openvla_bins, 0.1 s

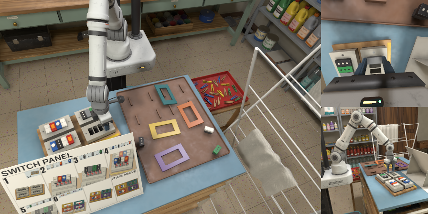R -256 77 978, -9 58 81, 51 73 -46, 44. Base. Camera 1779, 10 -58 -81

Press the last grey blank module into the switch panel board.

128 128 128 128 128 128 127 128 128 128
